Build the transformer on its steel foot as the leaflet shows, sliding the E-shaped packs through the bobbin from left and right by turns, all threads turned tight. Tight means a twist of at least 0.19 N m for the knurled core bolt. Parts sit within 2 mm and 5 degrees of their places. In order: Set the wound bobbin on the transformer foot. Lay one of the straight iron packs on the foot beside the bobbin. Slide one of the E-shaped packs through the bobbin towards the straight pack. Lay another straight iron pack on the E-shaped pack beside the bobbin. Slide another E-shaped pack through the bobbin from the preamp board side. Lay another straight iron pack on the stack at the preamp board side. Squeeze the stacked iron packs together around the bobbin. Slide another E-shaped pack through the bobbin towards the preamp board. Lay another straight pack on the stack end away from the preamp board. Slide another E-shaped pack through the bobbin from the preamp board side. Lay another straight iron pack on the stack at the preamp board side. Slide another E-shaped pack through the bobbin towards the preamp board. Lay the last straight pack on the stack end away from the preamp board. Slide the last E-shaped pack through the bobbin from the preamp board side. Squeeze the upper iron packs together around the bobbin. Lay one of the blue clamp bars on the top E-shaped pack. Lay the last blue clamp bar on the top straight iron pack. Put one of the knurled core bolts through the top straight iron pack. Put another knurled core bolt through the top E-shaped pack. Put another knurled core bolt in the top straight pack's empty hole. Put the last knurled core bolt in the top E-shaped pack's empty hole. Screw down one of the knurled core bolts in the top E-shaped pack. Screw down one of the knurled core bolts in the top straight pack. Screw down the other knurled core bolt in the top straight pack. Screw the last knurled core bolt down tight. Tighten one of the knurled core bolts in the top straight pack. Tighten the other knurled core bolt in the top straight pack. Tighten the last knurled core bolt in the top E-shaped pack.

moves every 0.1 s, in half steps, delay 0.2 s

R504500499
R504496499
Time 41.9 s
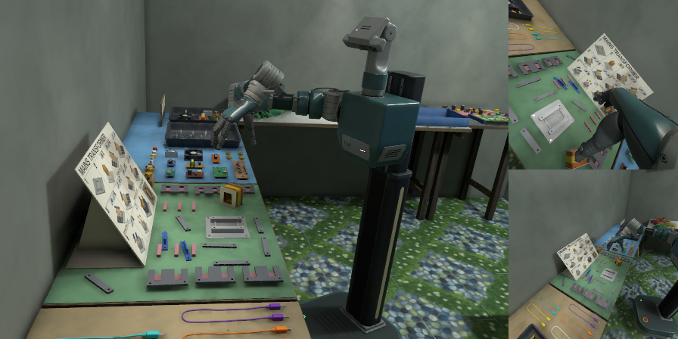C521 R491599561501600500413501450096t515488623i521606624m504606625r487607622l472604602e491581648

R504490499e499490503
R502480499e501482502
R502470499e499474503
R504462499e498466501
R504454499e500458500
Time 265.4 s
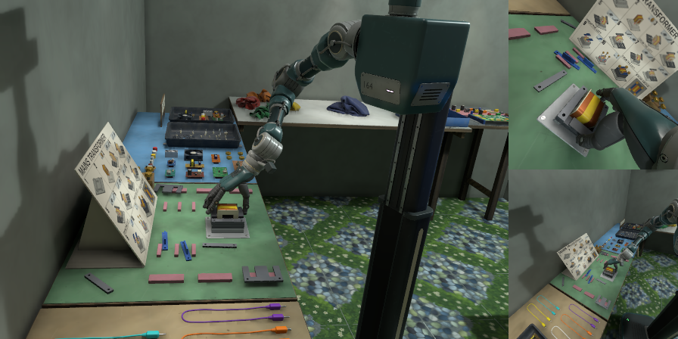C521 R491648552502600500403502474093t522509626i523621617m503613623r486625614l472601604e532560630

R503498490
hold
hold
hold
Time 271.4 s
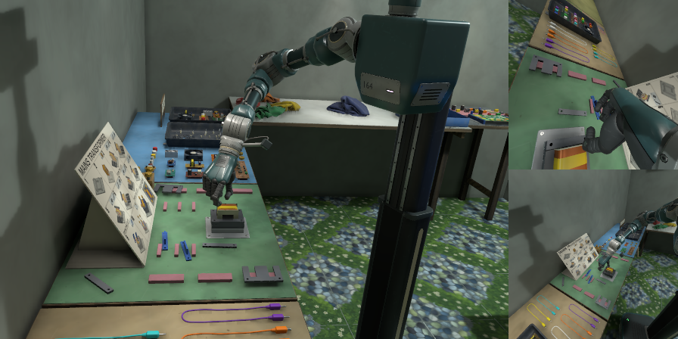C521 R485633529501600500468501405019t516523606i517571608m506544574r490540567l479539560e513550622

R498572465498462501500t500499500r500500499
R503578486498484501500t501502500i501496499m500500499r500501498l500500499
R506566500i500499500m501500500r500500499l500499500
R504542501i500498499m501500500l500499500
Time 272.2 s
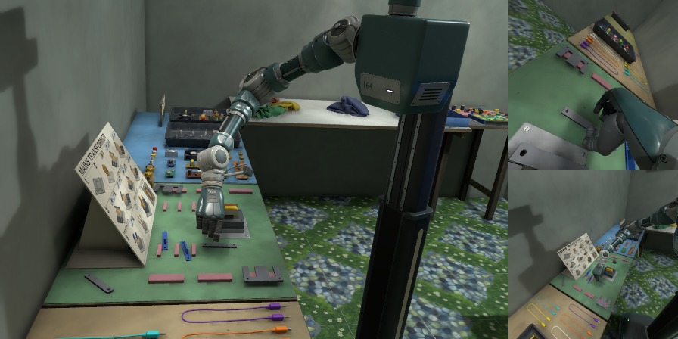C521 R482654518501600499509499400014t517526606i517566607m507544574r490540566l479539559e505562605

hold
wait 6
R513510500
R522524501
R522532501
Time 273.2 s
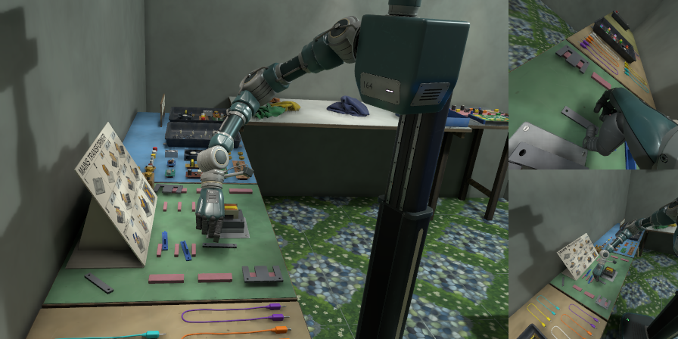C521 R482654518501600499509499400015t517526606i518568607m506544575r490540566l478539560e505562605

R515532499
R506524498
R504514499
R502506499501500502500
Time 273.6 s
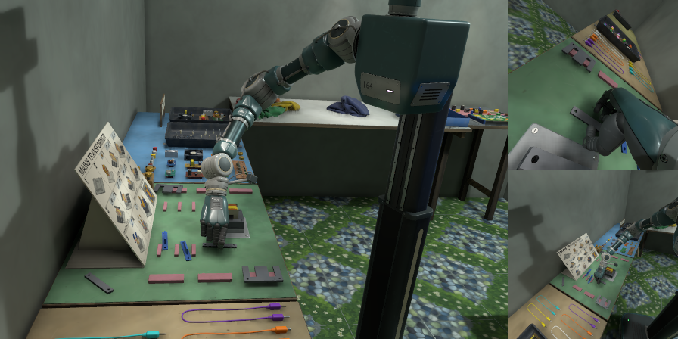C521 R486660518501600499509499400015t517526606i518568607m506544575r490540566l478539560e507566603

hold
hold
Ri499500501
hold
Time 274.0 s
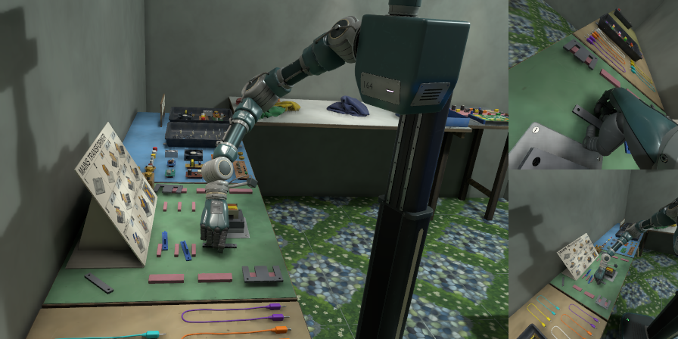C521 R486662518501600500509500400015t517526606i517568607m506544575r490540566l478539560e507567602

hold
Rt500505500i500496500
hold
Ri500495500
R504500501t500502500i500496501
Rt500502500i500496500
Rt500502500i500495500
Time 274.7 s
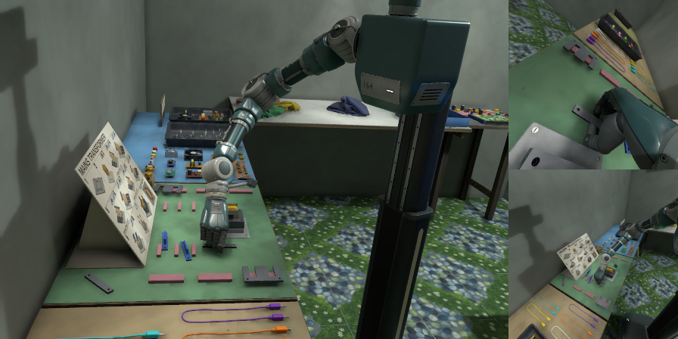C521 R485662518501600500509500400009t517530606i518564607m506544575r490540566l478539560e507567602

Rt500503500i500495500
Rt500499500i500498500
Rt500501499i500499499m500500499l501500499
Rt501503498i501497498m500500497r500500497l501500497
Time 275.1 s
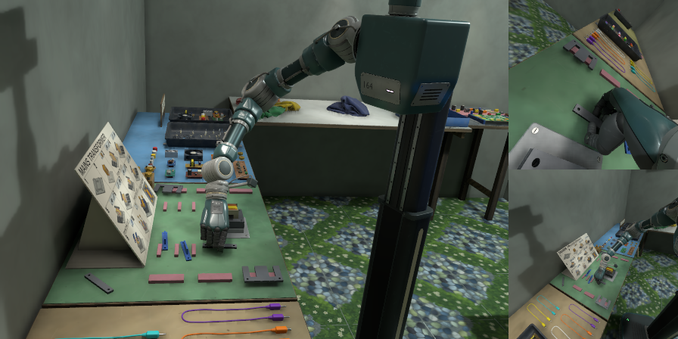C521 R486662518501600500509499400005t517532607i518560608m506544575r490540566l478539560e507567603

Rt501504498
Rt501504499i501496499m500500497r500500497l501500497
Rm500500497r500500497l501500497
Rm500500497
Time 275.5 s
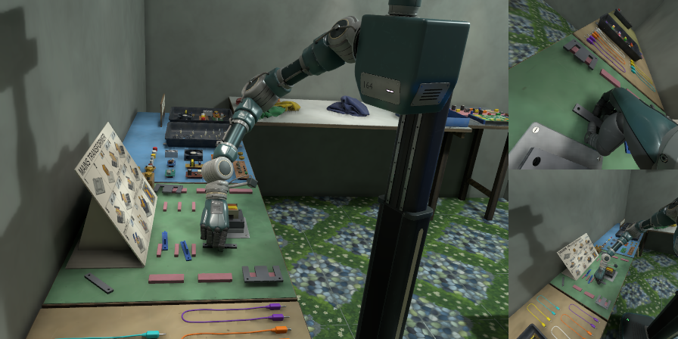C521 R486662518501600500509500400004t518533606i519560607m506544572r490540563l479539557e507567603

Ri500495498m500500497r500500497l500500498
R502494499m500500497r500501497l500500498
R502482499
R503462501t500504498m500500497r500501498l500501498
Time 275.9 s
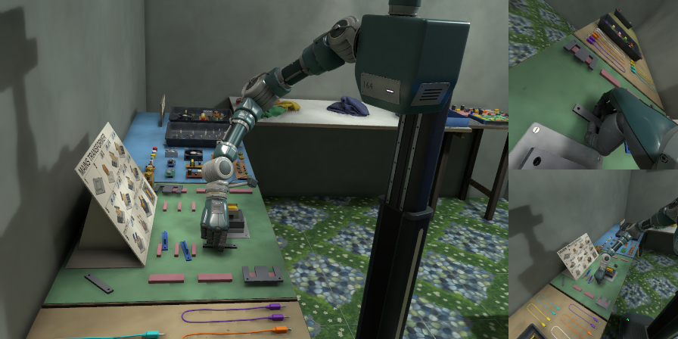C521 R486662518501600500509500400004t518533606i518560608m506544568r490539560l479539554e507567603

R505444507
R504424518e491450539
R506402528500498500500m500501498r500501499l500501499e493434551
R508404552499496498500
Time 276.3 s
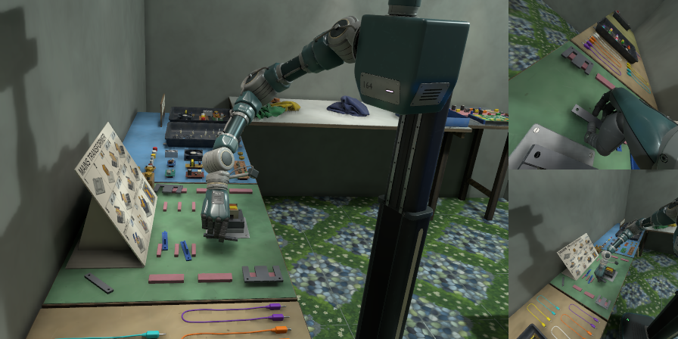C521 R486653520501600500509500400004t518533607i518559608m506544565r490540558l479540552e507562606

R510428581501494497500
R513460600502494499500r499501499l500501499
R511486600500494500500
R509510578500494500500
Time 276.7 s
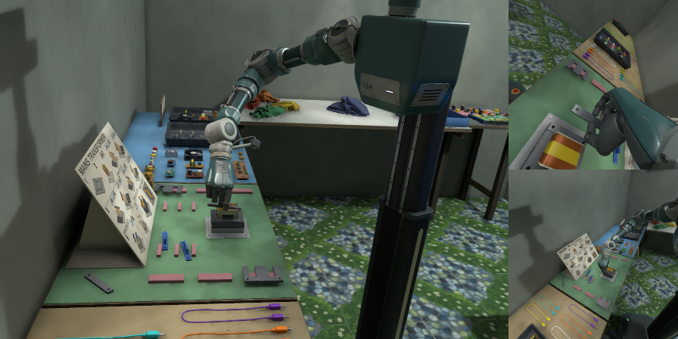C521 R487635533501600500512500401005t518533607i518559608m506545563r490541557l478541551e508548619

R504526539
R503526509
R502514499
hold
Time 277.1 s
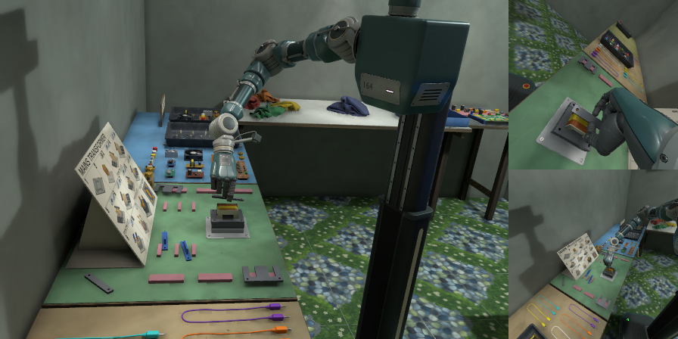C521 R488638547501600500515500401004t518533607i518559608m506545563r490542556l478542551e513541627

hold
hold
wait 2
Re507508502
Re514518503
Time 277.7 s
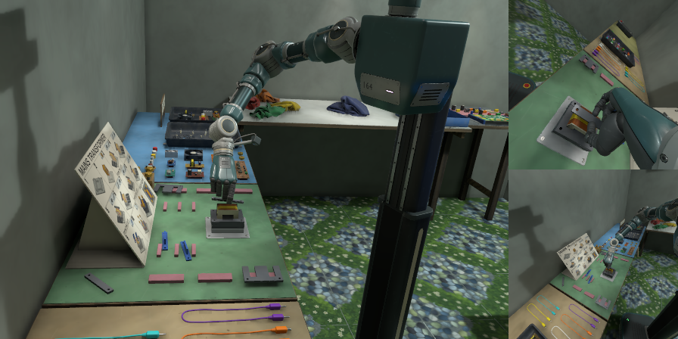C521 R488639547501600500515500401004t518533607i518559608m506545563r490542556l478542551e513542627

Re522524507
Re524528506
Re524526506
Re525528506
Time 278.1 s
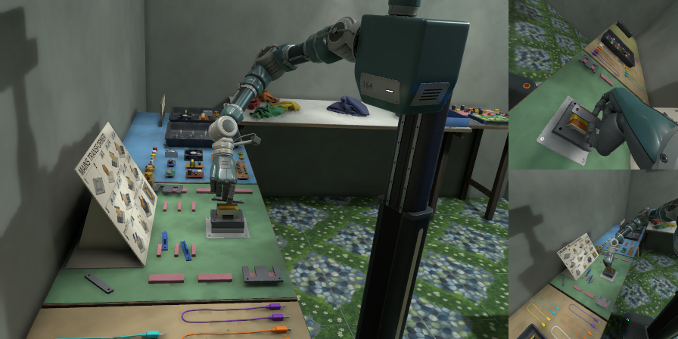C521 R488639547501600500515500401004t518533607i518559608m506545563r490542556l478542551e516545627

Re529534504
Re533538503
Re534540500
Re537544497
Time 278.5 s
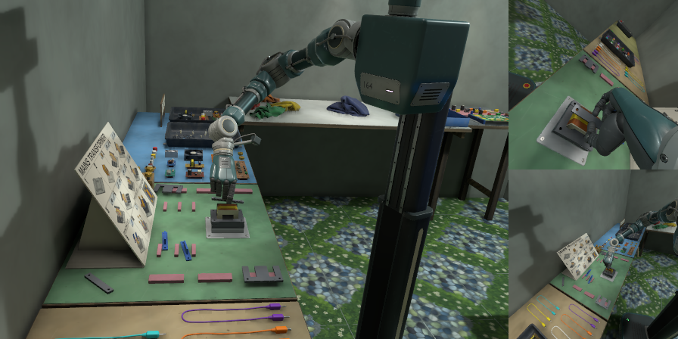C521 R488639547501600500515500401004t518533607i518559608m506545563r490542556l478542551e522552628

R504500499e542550493
R504500501e545554488
R504500501502502499500e547556483
Re549558476
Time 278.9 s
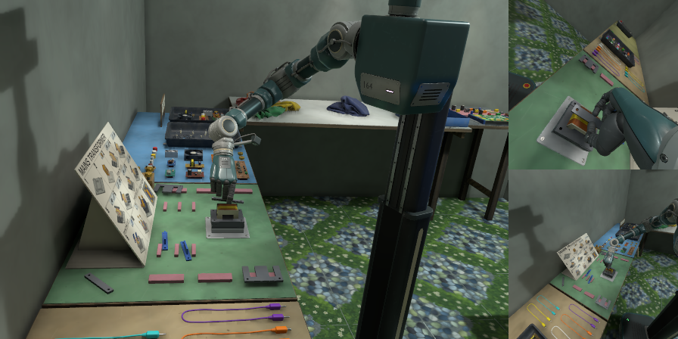C521 R488639547501600500516499401004t518533607i518559608m506545563r490542556l478542551e530561628

Re549560470
Re548562461
Re548560455
Re535544462
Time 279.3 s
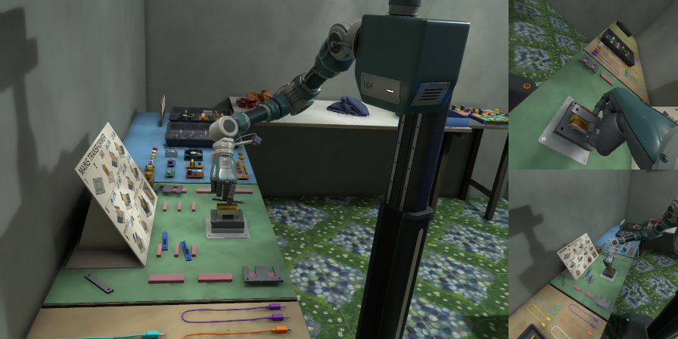C521 R488639547501600500515500401004t518533607i518559608m506545563r490542556l478542551e540574623

R504500501
hold
Rt499504497r500501500
R501498497
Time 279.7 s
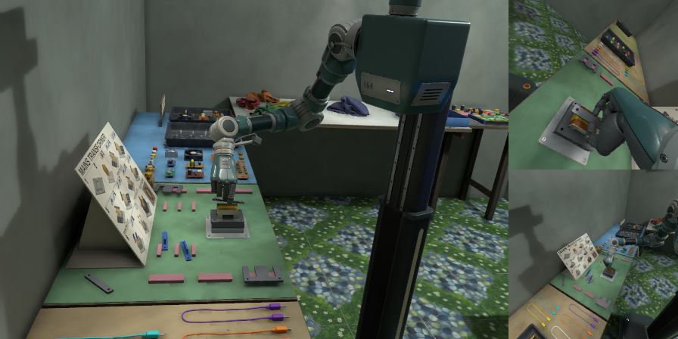C521 R488639547501600500515500401004t518533607i518559608m506545563r490542556l478542551e547583616

hold
hold
hold
hold
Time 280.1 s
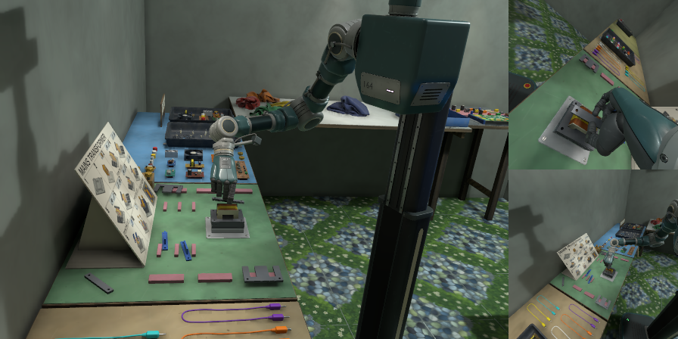C521 R488639547501600500515500401004t517533606i518560608m506545563r490543556l478542551e547583616

R501506497
R501512496
R502514493
R500512494500498500500
hold
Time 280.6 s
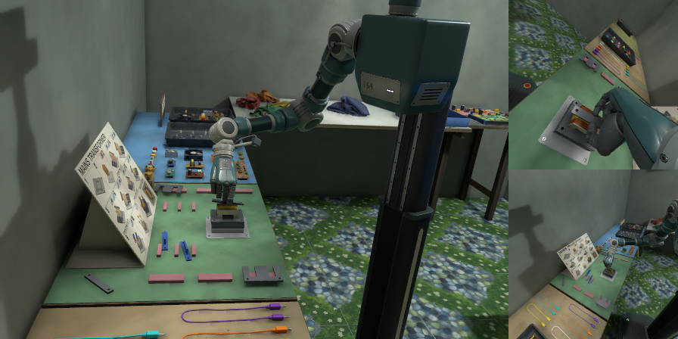C521 R488640547501600500515500401004t517533606i518560608m506545563r490543556l478542551e547583615

hold
hold
R504500499t500502499i501497499
Rt500500501i500499500
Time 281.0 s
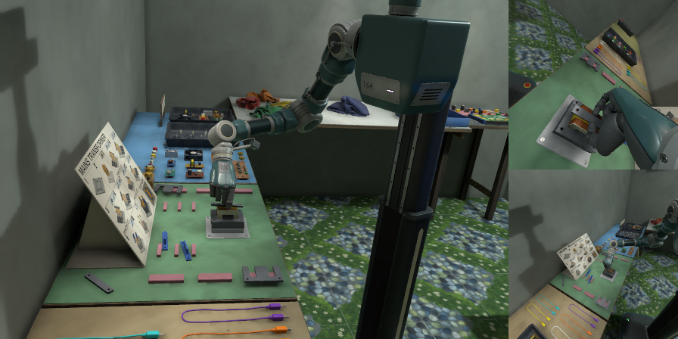C521 R488643546501600500516500401004t517533606i518560608m506545563r490543556l478542551e546584614

Rt500499500i500501500
Rt500498500i499502500
Rt500497500i499504500m500500501
Rt500495500i499507500m500499505r500498503l500499501
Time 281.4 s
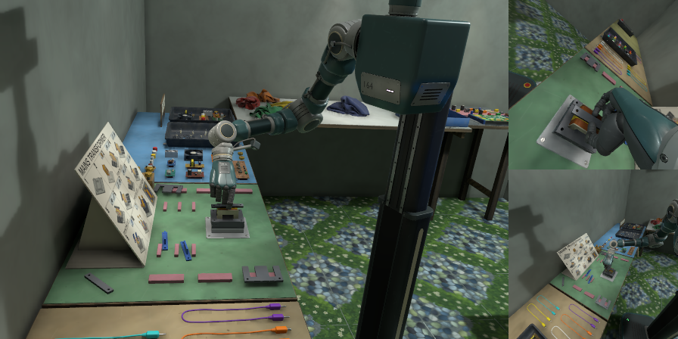C521 R488643546501600500516500401005t517532607i518559608m506545563r490543556l478542551e546584614

Rm500500506r500498507l501498505
Rm500500506r500498506l501498504
Rm500500506r500500502l501499506
Rm500499505r500500502
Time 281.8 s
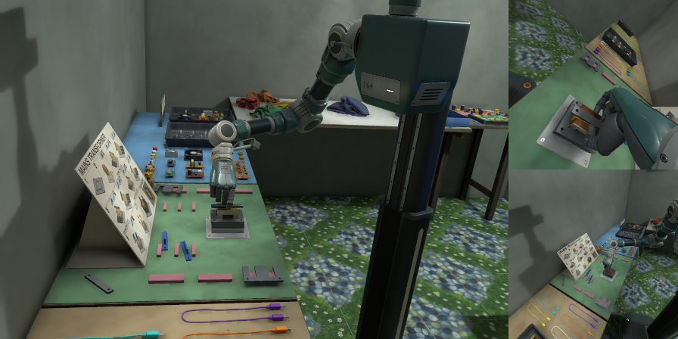C521 R488643546501600500516500401012t517528607i517566608m506544567r490541559l478541552e546584614

Rr500500502l500500504
Rl500500502
Rr500500502
Rr500500502
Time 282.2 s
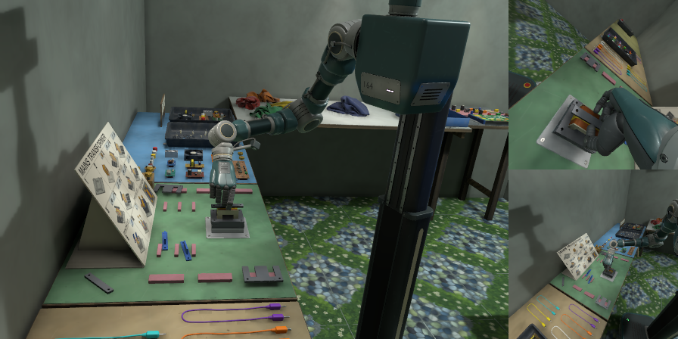C521 R488643546501600500516500401013t517527607i517567608m506543574r490540564l478539559e546584614

hold
R502490499500502500500t499494500i499505499
R503474501499506498500t498490501i499511499
R503470501496514495500t497486507i498515507
R502478499494526494500t498485513i498516516
R502486499493534492500t500484515i500513515
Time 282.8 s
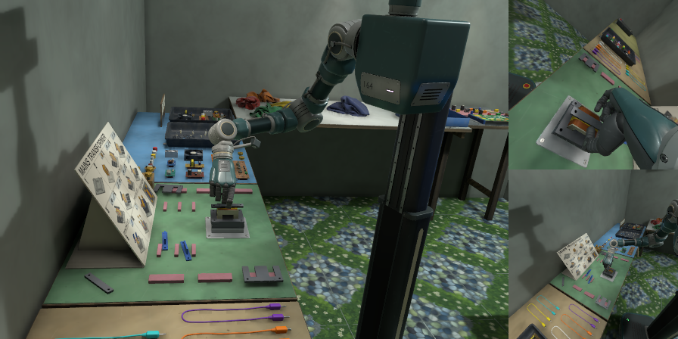C521 R488640546502600500514500401022t516521607i517573607m506543574r490540566l478539560e547584615

R503490501492538490500t500483510i500516508e537512495
R503494501491538488500t503483504
R502494499490540489500t501489500i500511499
R500494500490542489500t500493499
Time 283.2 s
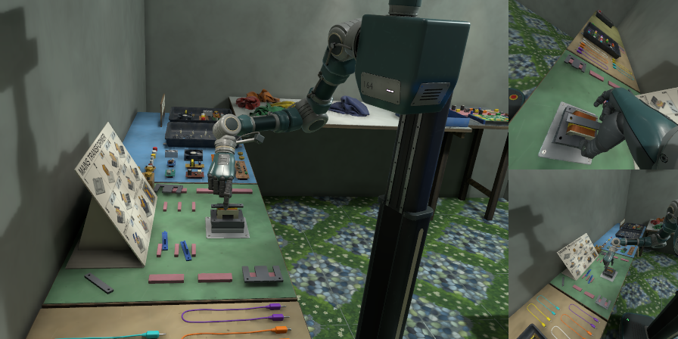C521 R488637546507600494491494401053t515500624i515595625m506543574r490540566l478539560e553585615

R503494501491544488500
R503496501491544488500
R503496501491544488500
R503496501490546489500
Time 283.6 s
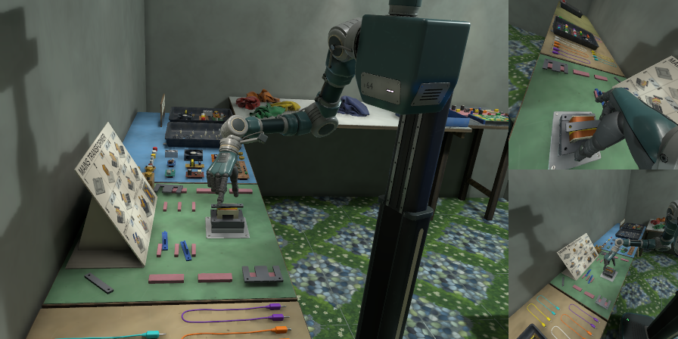C521 R488635546513598483460490409071t516488623i515605624m506543574r490540566l478539560e561587613

R503496501490548489500
R504496501491548486500e551518465
R504496499491548486500
R504496501489546487500
